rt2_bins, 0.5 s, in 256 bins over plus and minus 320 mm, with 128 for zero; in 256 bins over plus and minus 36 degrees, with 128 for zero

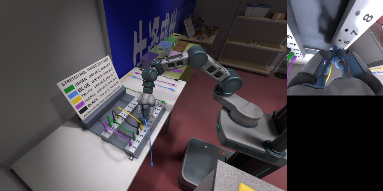R 585 248 889, -13 50 -86, -85 39 36, 1, tips 0 -8 160, 11 0 160, 0 13 160, -14 0 159. Base. Camera 384 711 1515, 31 -69 -66, -91 -42 1

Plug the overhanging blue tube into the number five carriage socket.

0 128 128 134 128 128 128 255 128 128 128 127 128 128 128 127 127 129 128 128 128 128 128
